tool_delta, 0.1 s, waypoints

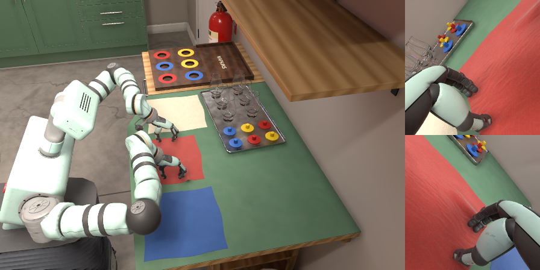R -114 930 859, 0 100 0, 99 0 16, 42, tips 13 13 104, 18 67 105, 3 67 105. L -150 930 1056, 0 100 0, -99 0 -16, 41, tips 13 -13 104, 18 -65 105, 3 -68 105. Base. Camera 943, 0 65 76, 100 0 0

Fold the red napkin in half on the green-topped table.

R500500502501500500493t500507499i500495500m500497500 L500501502499500500475t501483497i500512498m500506499 B500500500
